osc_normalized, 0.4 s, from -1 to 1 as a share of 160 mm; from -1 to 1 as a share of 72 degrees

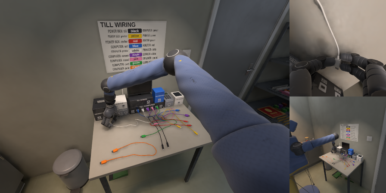R 859 33 810, 2 12 -99, -70 71 7, 11, tips 0 -17 158, 15 16 160, -15 17 160. Base. Head -17 32. Camera 142 -30 1495, 81 -25 -54, -29 -96 0

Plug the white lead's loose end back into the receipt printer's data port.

[0.001, 0.000, -0.001, 0.000, 0.000, 0.000, 0.84, 0.000, 0.006, -0.007, 0.000, 0.000, 0.000, 0.000, 0.000, 0.000, 0.000, 0.000, 0.000, 0.000, 0.000]
